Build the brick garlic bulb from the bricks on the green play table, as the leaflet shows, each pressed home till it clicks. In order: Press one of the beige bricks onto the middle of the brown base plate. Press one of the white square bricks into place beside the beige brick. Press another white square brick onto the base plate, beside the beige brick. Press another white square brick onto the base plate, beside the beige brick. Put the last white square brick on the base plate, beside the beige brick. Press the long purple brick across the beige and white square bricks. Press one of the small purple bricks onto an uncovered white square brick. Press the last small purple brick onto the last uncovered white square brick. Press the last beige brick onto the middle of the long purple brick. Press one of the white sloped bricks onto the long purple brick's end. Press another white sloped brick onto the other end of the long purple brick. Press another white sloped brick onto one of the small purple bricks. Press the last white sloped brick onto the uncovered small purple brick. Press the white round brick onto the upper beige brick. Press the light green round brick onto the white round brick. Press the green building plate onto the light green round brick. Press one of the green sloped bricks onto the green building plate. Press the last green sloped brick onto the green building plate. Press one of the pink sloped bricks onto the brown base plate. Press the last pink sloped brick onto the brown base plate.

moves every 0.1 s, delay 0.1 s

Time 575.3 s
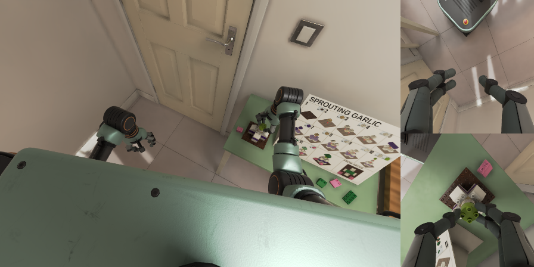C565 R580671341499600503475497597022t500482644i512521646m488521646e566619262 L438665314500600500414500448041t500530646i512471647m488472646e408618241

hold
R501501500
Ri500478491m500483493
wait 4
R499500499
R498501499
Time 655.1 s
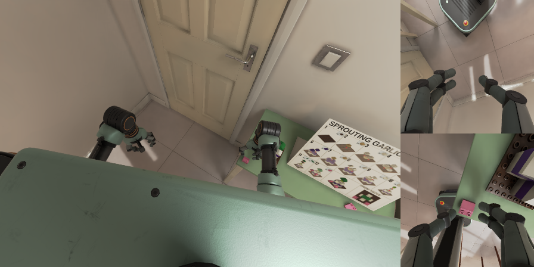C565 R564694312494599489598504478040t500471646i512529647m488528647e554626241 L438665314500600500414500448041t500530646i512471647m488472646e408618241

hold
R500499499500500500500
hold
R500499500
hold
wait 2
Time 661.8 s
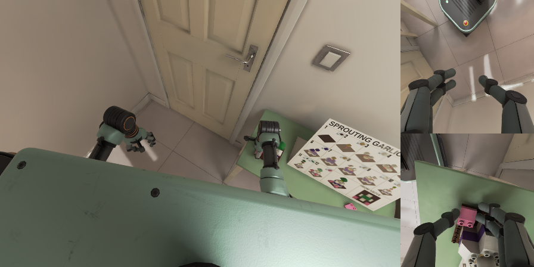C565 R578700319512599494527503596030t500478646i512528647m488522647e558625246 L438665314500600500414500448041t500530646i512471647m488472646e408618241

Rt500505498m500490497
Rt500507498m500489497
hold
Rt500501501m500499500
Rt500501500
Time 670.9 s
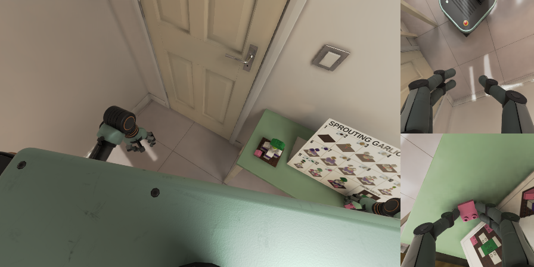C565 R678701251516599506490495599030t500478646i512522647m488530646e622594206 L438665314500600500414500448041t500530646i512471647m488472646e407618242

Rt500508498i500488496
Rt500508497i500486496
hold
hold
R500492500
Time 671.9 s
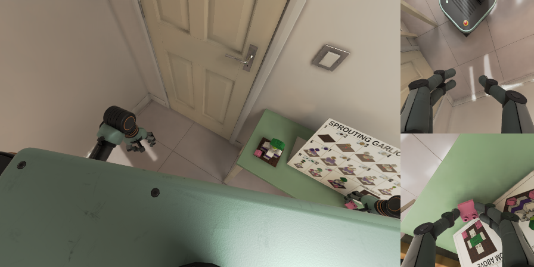C565 R673694254514599507472497596030t500478646i512521647m488530646e625587202 L438665314500600500414500448041t500530646i512471647m488472646e407618242

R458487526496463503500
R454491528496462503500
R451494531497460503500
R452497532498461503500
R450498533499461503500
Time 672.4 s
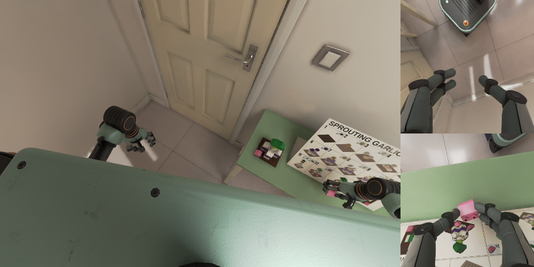C565 R649689269504600507416500555030t500478646i512521647m488530646e625586201 L438665314500600500414500448041t500530646i512471647m488472646e407618242

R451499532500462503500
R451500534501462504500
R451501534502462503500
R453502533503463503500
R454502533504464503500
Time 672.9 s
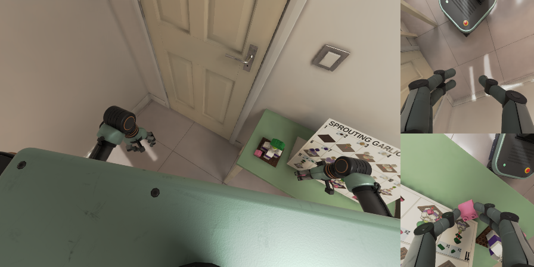C565 R623690287494600507401494487022t500483645i512514645m488530646e612605208 L438665314500600500414500448041t500530646i512471647m488472646e407618242

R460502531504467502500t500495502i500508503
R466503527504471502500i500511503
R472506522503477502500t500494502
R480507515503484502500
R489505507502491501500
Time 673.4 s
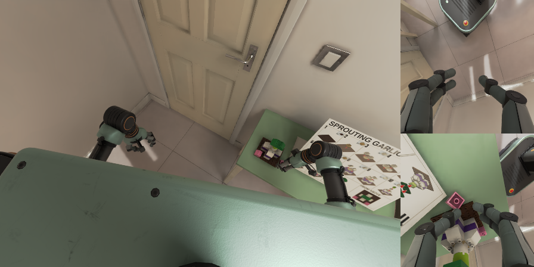C565 R604692301485599508421493439027t500480646i512519646m488530646e596619220 L438665314500600500414500448041t500530646i512471647m488472646e408618241

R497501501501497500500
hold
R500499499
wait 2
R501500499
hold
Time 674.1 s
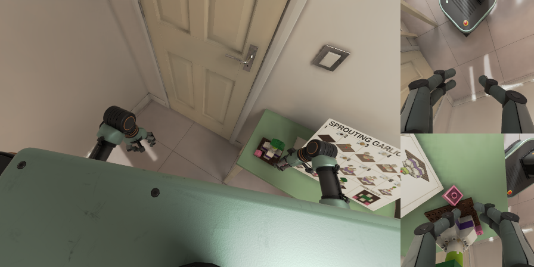C565 R603693303484598508425493435028t500479646i512520646m488530646e594620222 L438665314500600500414500448041t500530646i512471647m488472646e408618241

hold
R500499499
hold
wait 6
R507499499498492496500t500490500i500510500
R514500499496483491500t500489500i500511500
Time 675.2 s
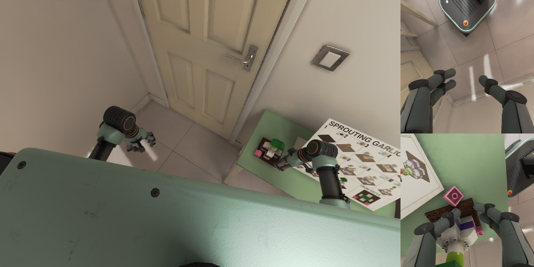C565 R603693303485599508425494434029t500479646i512520646m488530646e594620222 L438665314500600500414500448041t500530646i512471647m488472646e407618241

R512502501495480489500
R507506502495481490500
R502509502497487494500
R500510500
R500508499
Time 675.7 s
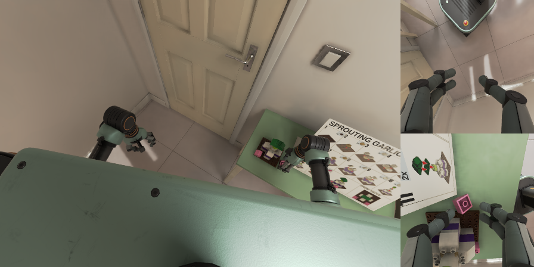C565 R608697303498600498447497415045t500469646i512530647m488530646e589622229 L438665314500600500414500448041t500530646i512471647m488472646e408618241

R500506498
R499503496
R498501492
R497499488
R496499484
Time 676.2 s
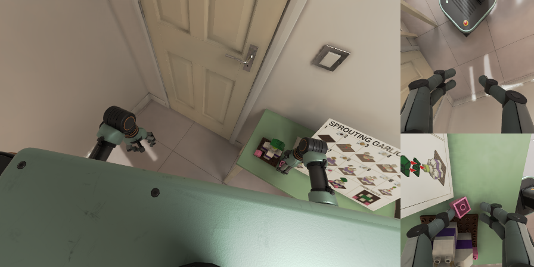C565 R608699301499600498447498415045t500468646i512531647m488530646e588622228 L438665314500600500414500448041t500530646i512471647m488472646e407618241

R495499480
R494499477
R494499477
R494500477
R495500480
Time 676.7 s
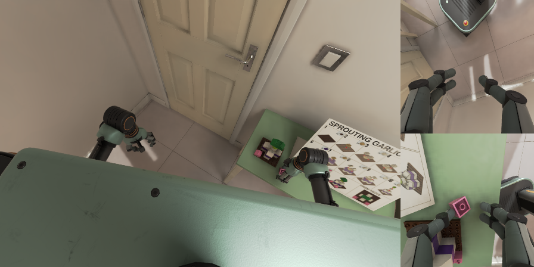C565 R605699291499600498447498415045t500468646i512531647m488530646e589621217 L438665314500600500414500448041t500530646i512471647m488472646e407618241

R496499483
R497499489
R498499494
R499497499
R500494502
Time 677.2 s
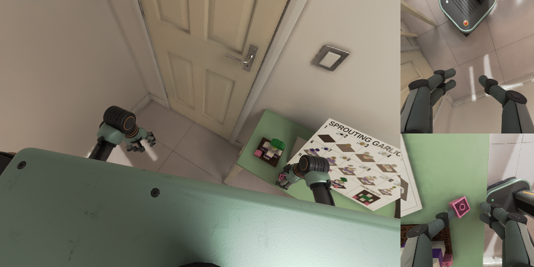C565 R603699284499600498447498415045t500468646i512531647m488530646e590620210 L438665314500600500414500448041t500530646i512471647m488472646e408618242

R500487503500502500500
R500483502500506500500
R502488502498520500500
R503496503496533500500
R504499504494539499500
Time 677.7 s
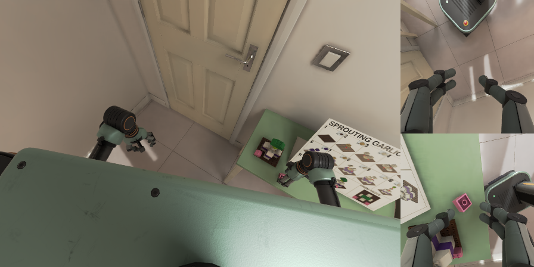C565 R604693286498600497431496428045t500468646i512531647m488530646e592619211 L438665314500600500414500448041t500530646i512471647m488472646e408618242

R504500504494541498500
R504500504494541497500
R503499504494541497500
R504499503493540496500
R504500503492540496500
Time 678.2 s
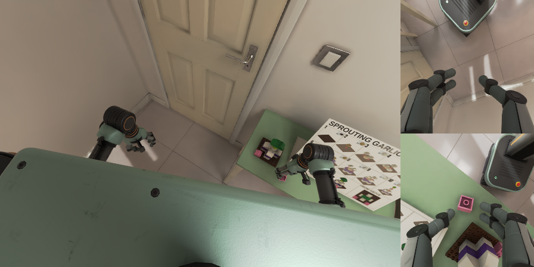C565 R606693288496599487400496496045t500468646i512531647m488530646e592620218 L438665314500600500414500448041t500530646i512471647m488472646e408618241

R504500504492540495500
R503499504493537494500
R502499502496523496500
hold
R500499499499501500500
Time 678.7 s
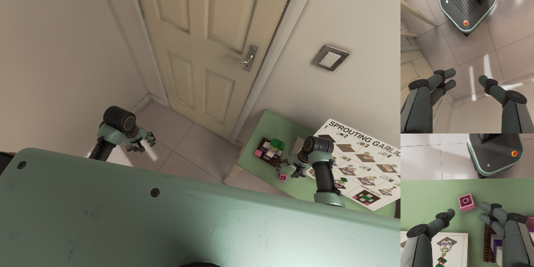C565 R608694290494597479414506551045t500468646i512531647m488530646e591621227 L438665314500600500414500448041t500530646i512471647m488472646e408618241

R500499499500500500500
hold
hold
hold
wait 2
R499506498500498500500
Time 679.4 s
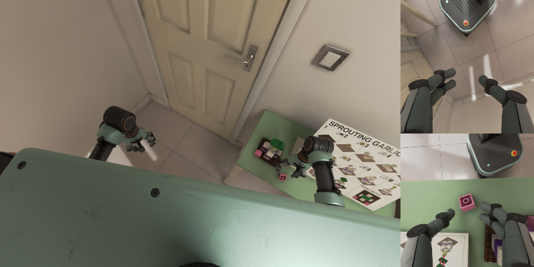C565 R608694290494597479414506551045t500468646i512531647m488530646e592621227 L438665314500600500414500448041t500530646i512471647m488472646e407618241

R499513498500496500500
R499515498
R500513499
R500510499
R500505500
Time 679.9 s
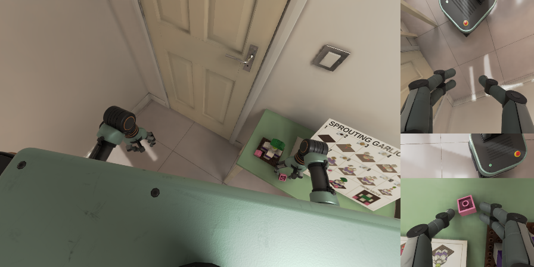C565 R608700289494597478412506548045t500468646i512531647m488530646e589622228 L438665314500600500414500448041t500530646i512471647m488472646e408618241

R500502500
hold
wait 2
Rt500511500i500489500
hold
hold
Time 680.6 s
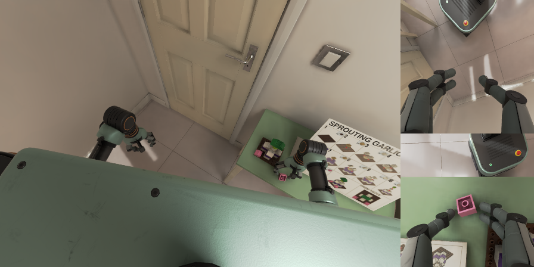C565 R608701290494597478412506548042t500470646i512529647m488530646e589622229 L438665314500600500414500448041t500530646i512471647m488472646e408618241

hold
Rt500504499i500495500
Rt500505498i500493499
Rt500507497i500491498
Rt500508497i500489497
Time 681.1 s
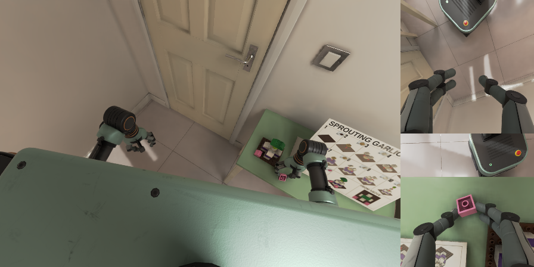C565 R608701290494597478412506548031t500478646i512522647m488530646e589622229 L438665314500600500414500448041t500530646i512471647m488472646e408618241

Ri500488496
Rt500508498i500486495
hold
hold
R500495499
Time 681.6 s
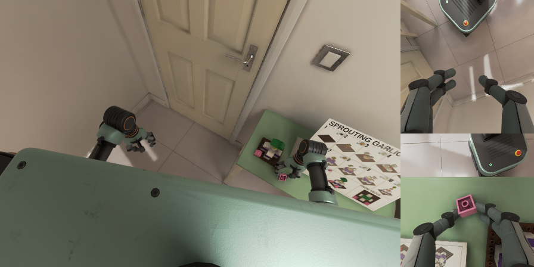C565 R608701290494597478412506548030t500479645i512521647m488530646e589622229 L438665314500600500414500448041t500530646i512471647m488472646e407618241

R500490498500501499500
R504486496503509499500
R508484492507519498500
R510485489510526496500
R511488487511530494500
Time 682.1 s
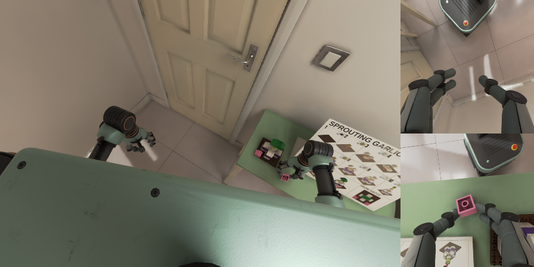C565 R609696288494598484420505560030t500479646i512521647m488530646e593620223 L438665314500600500414500448041t500530646i512471647m488472646e408618241

R511492487512532492500
R511494487513534489500
R511496486513537485500
R510498487512538481500
R509500487511538478500
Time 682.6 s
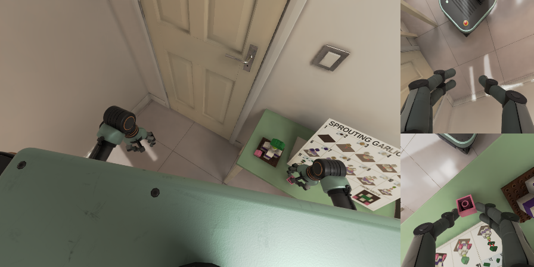C565 R616692282510599506469498595030t500479646i512521647m488530646e600612203 L438665314500600500414500448041t500530646i512471647m488472646e407618242

R508501488508537475500
R508503489504537473500
R508504491501536472500
R507506493497533472500
R506508494493531472500
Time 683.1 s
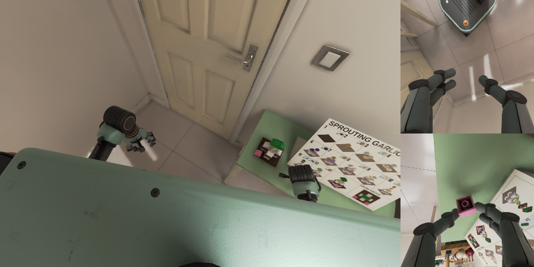C565 R622693276555584495531485594030t500479646i512521647m488530646e578622204 L438665314500600500414500448041t500530646i512471647m488472646e408618242

R505508496491528475500
R504507497491524479500
R503504498493516486500
R501501499
hold
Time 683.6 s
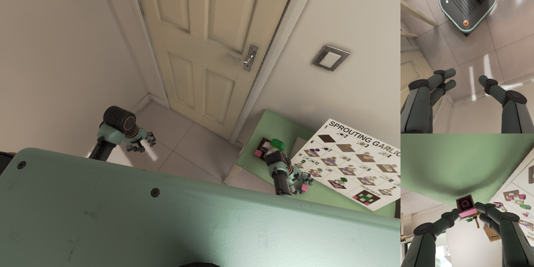C565 R626696273572554457562476574030t500479646i512521647m488530646e567627230 L438665314500600500414500448041t500530646i512471647m488472646e408618241

hold
hold
hold
hold
hold
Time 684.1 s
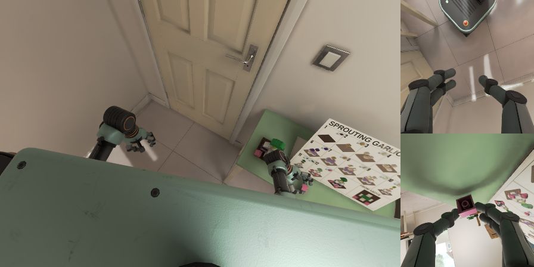C565 R626696273572553455563476574030t500479646i512521647m488530646e568627231 L438665314500600500414500448041t500530646i512471647m488472646e408618242

hold
hold
hold
R500502499
R500504499
R499504500
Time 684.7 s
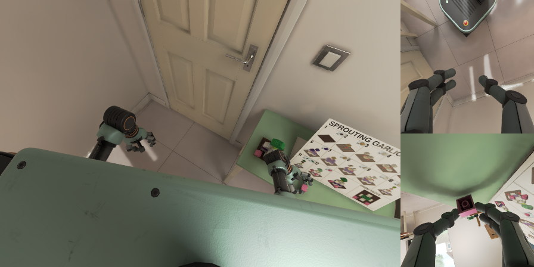C565 R626697273572553455563476574030t500479646i512521647m488530646e568627231 L438665314500600500414500448041t500530646i512471647m488472646e408618241

R498503500
R496502501
R495501502
R494502503501500502500
R494503503502501504500
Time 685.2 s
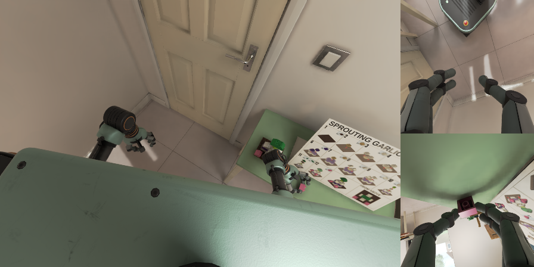C565 R624699274572553456563476574030t500479646i512521647m488530646e567627233 L438665314500600500414500448041t500530646i512471647m488472646e408618241

R496503502504501506500
R497503501505500508500
R498503500506500510500
R499503499507500511500
R500503499508500512500
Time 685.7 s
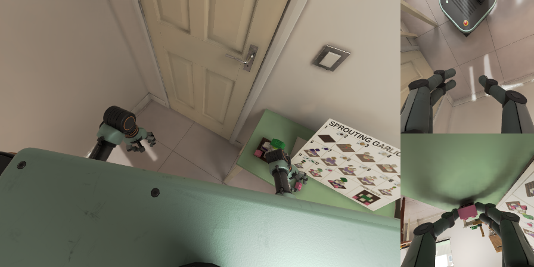C565 R622700275564566460567479571030t500479646i512521647m488530646e568627230 L438665314500600500414500448041t500530646i512471647m488472646e408618241

R501503499507500511500
R501501499504500507500
Rt500501500i500498500
Rt500502500i500497500
Ri500495499
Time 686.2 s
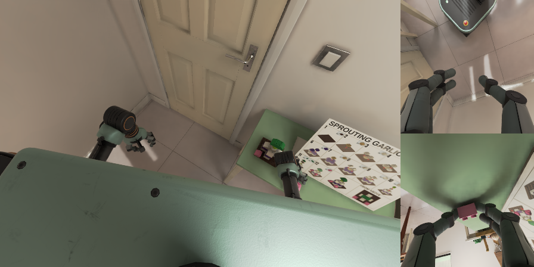C565 R621702275555577466569482570030t500478646i512522647m488530646e572626224 L438665314500600500414500448041t500530646i512471647m488472646e408618242

Rt500504499i500493498
Rt500505498i500491497
Rt500506498i500489497
hold
Rt500501500i500499500
hold
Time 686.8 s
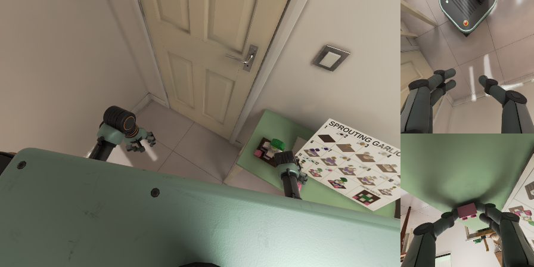C565 R621702275555576466569482570030t500478646i512521647m488530646e572626224 L438665314500600500414500448041t500530646i512471647m488472646e408618241

Rt500499500i500501500m500501500
Rt500498500i500502500m500503500
Rt500496500i500503500m500504500
Rt500495500i500504500m500505500
Rt500490500i500507499
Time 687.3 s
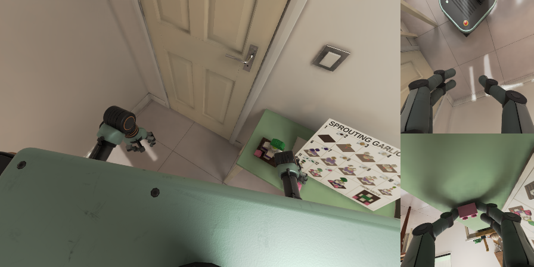C565 R621702275555576466569482570035t500476646i512524647m488533646e572626224 L438665314500600500414500448041t500530646i512471647m488472646e408618241

Rt500490499i500505499m500501500
Rt500490499m500497500
Rt500493500m500495500
R500499499
R500496499
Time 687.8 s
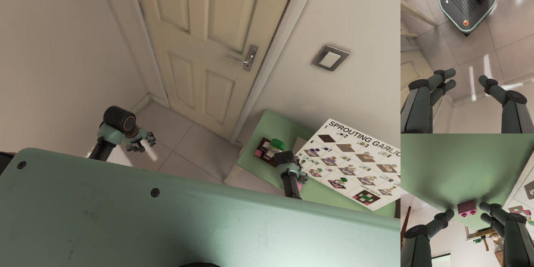C565 R621702275555576466569482570047t500467645i512530647m488532646e572626224 L438665314500600500414500448041t500530646i512471647m488472646e408618241

R500491498
R500485499t500502500
R500482499500498501500t500504500
R501483499496490508500
R502487498492480516500
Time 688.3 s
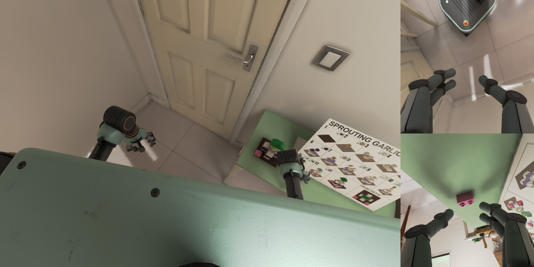C565 R621695275554577467567484572046t500467645i512530647m488530646e573626221 L438665314500600500414500448041t500530646i512471647m488472646e408618241

R503491498491473521500
R503495498491469522500
R503498498491466521500
R502499498492466520500
R502499499493465519500
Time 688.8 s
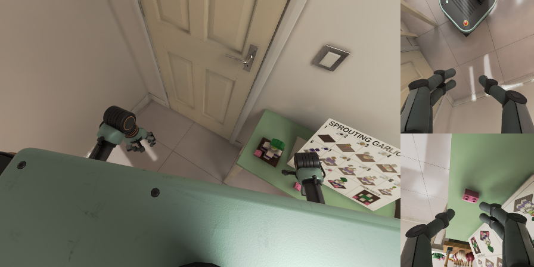C565 R622693275538590478520516597045t500468645i512530647m488530646e584622213 L438665314500600500414500448041t500530646i512471647m488472646e407618242

R502498499494464518500
R502499498495464516500
R502499498496462515500
R502499498497461514500
R502499499498462513500
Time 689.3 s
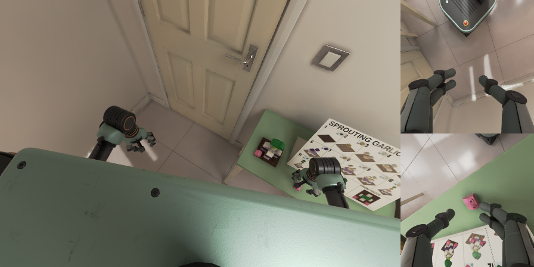C565 R623693275520597488449521584045t500468645i512530647m488530646e597615207 L438665314500600500414500448041t500530646i512471647m488472646e407618242

R502500498499462512500
R502500498500462511500
R502499498502461510500
R502499499503460510500
R501499499504460509500
